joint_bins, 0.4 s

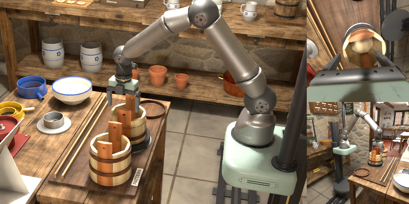R joints -7 32 -14 101 10 48 86, 561 -37 178, 0 0 -100, -99 15 0, 108. Torso joints 501. Base. Camera 187 1356 1042, 15 -85 -50, -98 -20 4

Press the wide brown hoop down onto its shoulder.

130 135 131 130 129 119 122 250 128 128 128 128
